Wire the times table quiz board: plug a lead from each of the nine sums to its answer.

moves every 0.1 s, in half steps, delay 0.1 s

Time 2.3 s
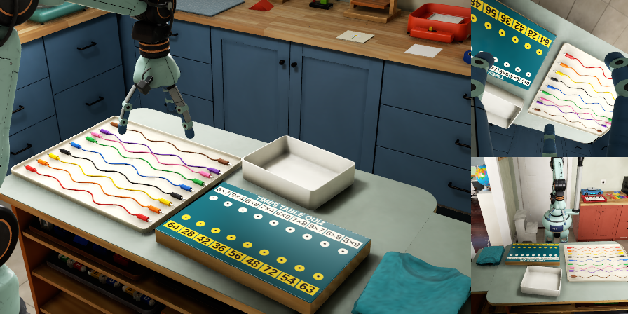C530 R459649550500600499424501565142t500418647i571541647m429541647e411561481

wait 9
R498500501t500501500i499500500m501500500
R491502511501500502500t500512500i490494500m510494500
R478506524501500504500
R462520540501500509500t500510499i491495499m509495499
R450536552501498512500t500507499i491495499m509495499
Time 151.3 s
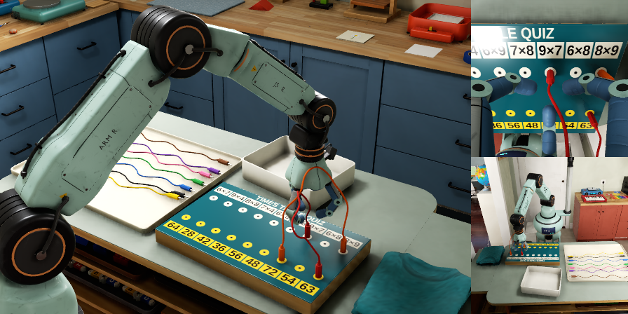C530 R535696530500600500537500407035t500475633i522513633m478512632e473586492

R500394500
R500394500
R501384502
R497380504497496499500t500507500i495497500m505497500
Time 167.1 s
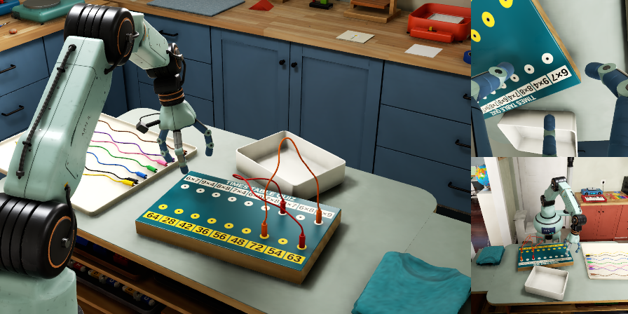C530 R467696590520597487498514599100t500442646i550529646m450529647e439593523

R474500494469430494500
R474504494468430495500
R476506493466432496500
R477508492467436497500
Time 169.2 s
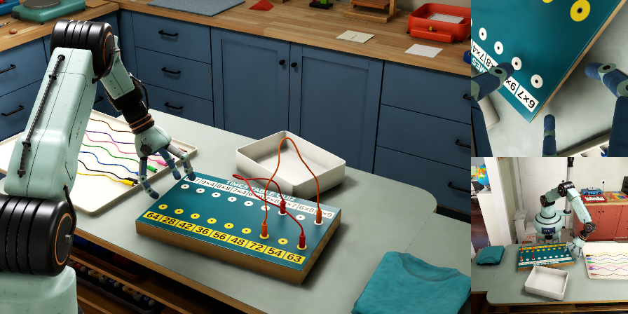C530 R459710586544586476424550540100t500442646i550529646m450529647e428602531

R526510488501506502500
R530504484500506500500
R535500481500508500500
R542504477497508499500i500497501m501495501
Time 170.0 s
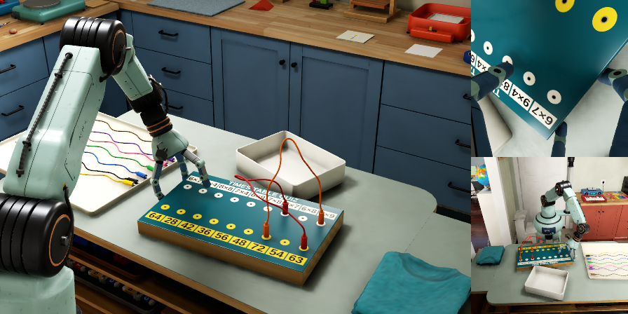C530 R469711582539589475426546548115t500442646i552544644m451551642e435600529

R562510462494510492500i496476503m501465504
R558510464492510493500i496475503m502463504
R554510466492510493500i496474502m504461503
R546508471493508492500i497475502m505462502
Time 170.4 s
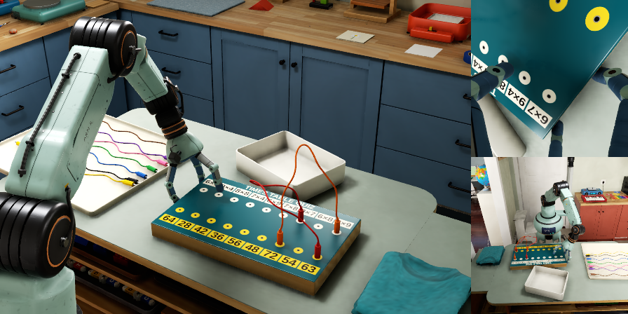C530 R477711578538589473428546552110t500442646i549538646m448545644e439600528

R538506473i497476501m506462501
R527504479494506494500m508465500
Ri500482499m509468498
Ri501486499m510471498
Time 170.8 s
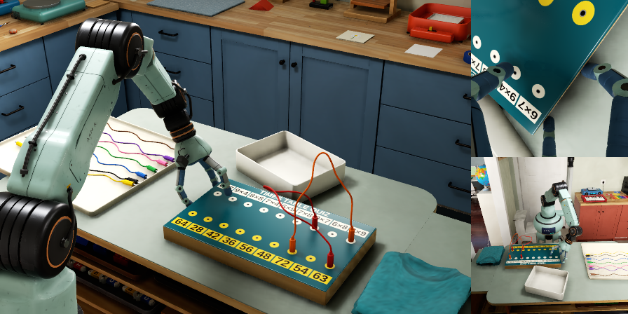C530 R482712575538588471430548553099t500442646i547524647m446529647e442601527

Ri501489499m511474498
Ri503491499m511475497
Ri504492499m511476497
Ri502497499
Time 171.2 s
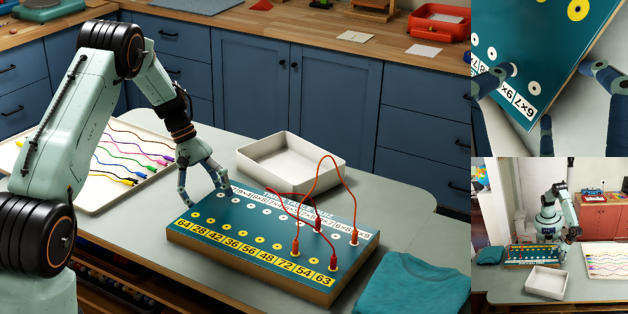C530 R483712575539587470431549553096t500442646i549519647m447523647e442601528

Ri502500499m512481497
Ri502503500m512484497
Ri501507500m511485497
R503498494i500510500m511487497
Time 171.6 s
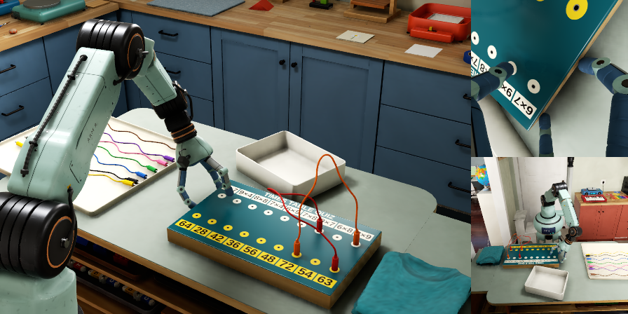C530 R483712575539587470431549553096t500442646i551519646m449521647e442601528

Ri499509500m510488498
Rm509490498
Rm508492499
Rm507493499
Rm506495500
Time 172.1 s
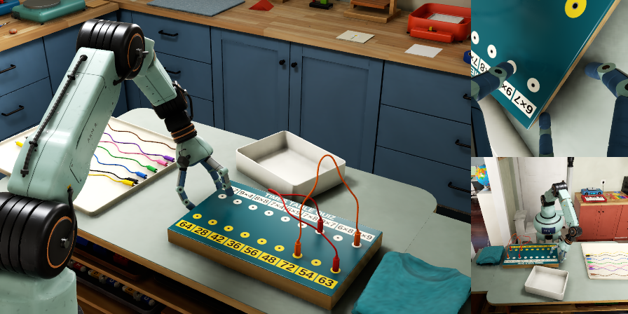C530 R483712575539587470431550553096t500442646i550529647m452519646e442601528

Rm505497500
R496500502m505498500
R489502508m504499500
R480498518m499504501
R474486523m495509500
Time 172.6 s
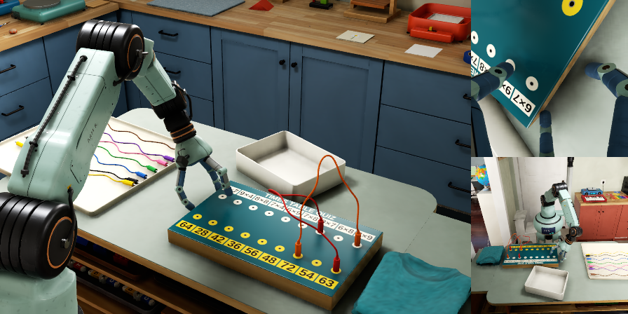C530 R482712575539587469432550553093t500442646i550529647m456518646e441602528

R466472525m494509500
R454460529m496507500
R441460534
R426464540
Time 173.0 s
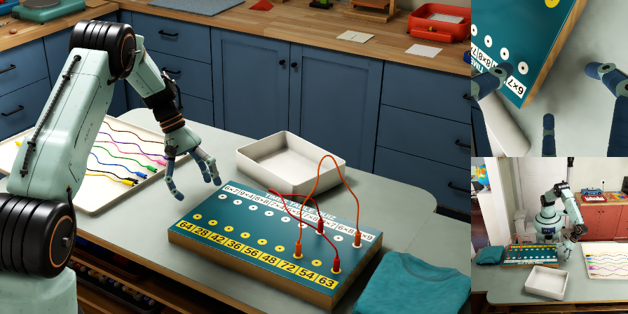C530 R474707581539587469432550554099t500442646i550529647m451527647e437602529

R414476539497500499500
R405486540
R404496541499502498500
R410504540
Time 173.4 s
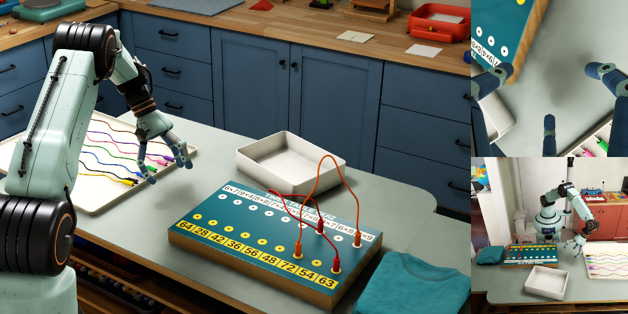C530 R456701590540586468432551553099t500442646i550529647m450529647e427604532

R426510535
R444516528
R465518519
R480514513
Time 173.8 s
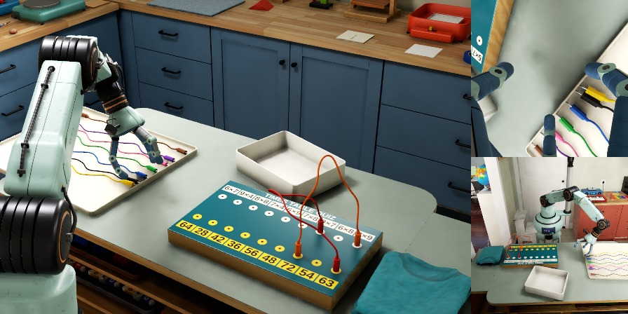C530 R439703597540586468433552554099t500442646i550529647m450529647e418613537

R492510507
R497504504
hold
hold
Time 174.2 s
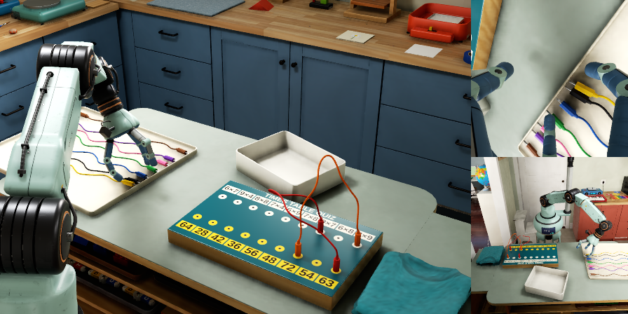C530 R436705599540586468433552554099t500442646i550529647m450529647e417616539

hold
R503506501
R504512500
R507518501501498502500
R507522501
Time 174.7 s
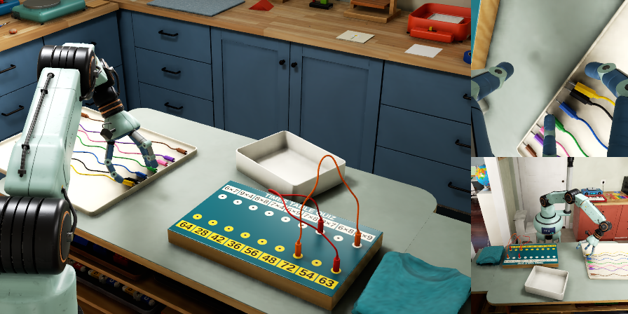C530 R437707599540586468433551554099t500442646i550529647m450529647e417617539

R508524498501498502500
R510524497
R513520495
R518514491
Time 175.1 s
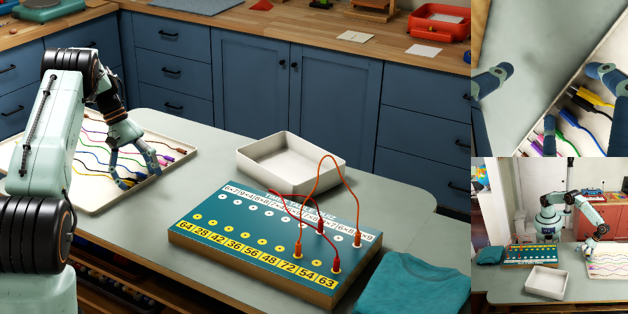C530 R439712598540586469432550553100t500442646i550529647m450529647e419618539

R525506484500498500500
R532502480
R538502477
R538502477i500499500m499499500
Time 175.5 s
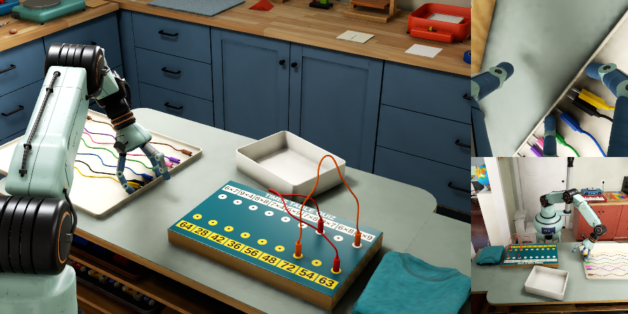C530 R445713595540587470431550552100t500442646i550530646m450530647e421616538

R538500477
R540500476m499498500
R541500475500498500500m500498500
R540500476
